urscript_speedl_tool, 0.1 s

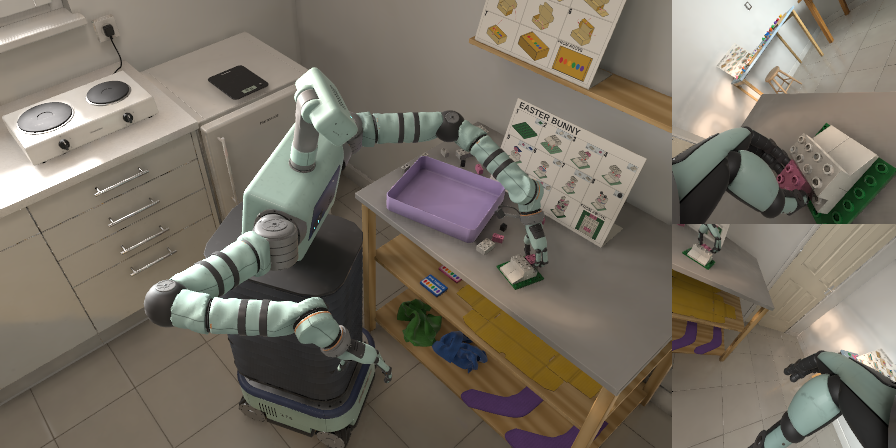R 7 1086 666, 0 100 0, 98 0 -19, 81, tips 13 -10 103, 18 89 104, 3 90 105. L 499 1251 1115, 4 100 2, -35 0 94, 26, tips 13 -18 104, 17 -57 105, 3 -57 105. Base. Camera 1298, -3 70 72, 100 5 0

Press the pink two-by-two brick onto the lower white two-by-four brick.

speedl(in_tool([0.000, 0.000, 0.000, 0.00, 0.00, 0.00]), a=5) # right
rq_move(0) # right
set_thumb([0.000, 0.000, 0.000]) # right
set_index([0.000, 0.000, 0.000]) # right
set_middle([0.000, 0.000, 0.000]) # right
speedl(in_tool([0.002, 0.000, 0.017, 0.00, 0.00, 0.00]), a=5) # left
rq_move(221) # left
set_thumb([0.001, -0.017, -0.015]) # left
set_index([0.002, 0.013, -0.010]) # left
set_middle([-0.002, 0.013, -0.007]) # left
set_base([0.000, 0.000, 0.00])
